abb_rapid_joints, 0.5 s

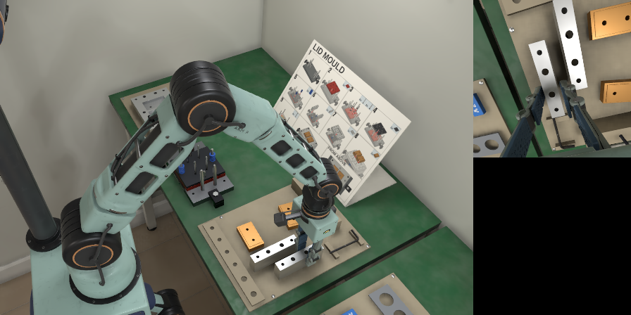R joints 3 34 -2 109 1 37 -15, 497 -37 46, 0 0 -100, -17 98 0, 32. Torso joints 335. Base. Camera 115 -566 1059, 23 64 -73, 94 -33 1
MoveAbsJ [3.2,33.7,-1.5,109.1,1.1,37.1,-15.3], vmax, fine, tool0;
g_MoveTo 31.6;
Set_torso [334.7];
Set_base [0.0,0.0,0.0];

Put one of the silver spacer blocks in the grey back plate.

MoveAbsJ [3.9,33.8,-1.1,109.2,1.5,36.7,-15.9], vmax, fine, tool0;
g_MoveTo 10.3;
Set_base [0.0,-0.1,0.0];
